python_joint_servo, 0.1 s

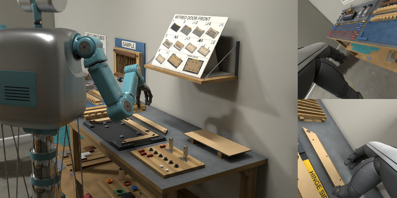R joints -5 26 13 129 16 -88 24, 383 -379 117, 0 0 -100, 94 -34 0, 55, tips 15 12 124, 21 82 125, 4 82 126. L joints 14 75 5 137 57 -94 59, 382 381 292, 0 -1 -100, -94 -34 0, 96, tips 15 12 123, 21 -106 124, 4 -106 125. Torso joints 421. Base. Camera -1489 -938 656, 93 26 -25, 27 -96 0
right.servo_j([-0.085, 0.456, 0.221, 2.248, 0.276, -1.540, 0.416])
right.gripper.move(0.055)
right.move_thumb(0.015, 0.012, 0.124)
right.move_index(0.021, 0.082, 0.125)
right.move_middle(0.004, 0.082, 0.126)
left.servo_j([0.243, 1.306, 0.080, 2.383, 1.001, -1.644, 1.038])
left.gripper.move(0.096)
left.move_thumb(0.015, 0.012, 0.123)
left.move_index(0.021, -0.106, 0.124)
left.move_middle(0.004, -0.106, 0.125)
torso.move(0.421)
base.move(0.000, 0.000, 0.000)

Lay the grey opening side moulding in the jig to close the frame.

right.servo_j([-0.087, 0.456, 0.223, 2.248, 0.279, -1.538, 0.415])
right.move_middle(0.003, 0.082, 0.126)
left.servo_j([0.246, 1.307, 0.077, 2.385, 1.001, -1.645, 1.041])
base.move(-0.007, -0.006, -0.052)
